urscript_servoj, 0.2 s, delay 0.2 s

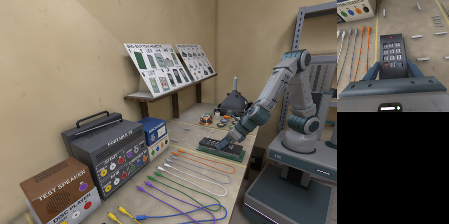R joints 30 17 19 113 -63 46 -69, 533 -236 44, 21 -62 -76, -97 -24 -8, 75. Torso joints 265. Base. Camera 1153 122 479, -60 -73 -33, -75 66 -9
servoj([0.5166, 0.3003, 0.3401, 1.9806, -1.0973, 0.7999, -1.2125])
rq_move(80)
set_torso([0.265])
set_base([0.000, 0.000, 0.0000])

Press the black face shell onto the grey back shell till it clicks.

servoj([0.5124, 0.3331, 0.3475, 1.9395, -1.0602, 0.8538, -1.2795])
rq_move(107)
set_base([0.000, 0.000, 0.0003])
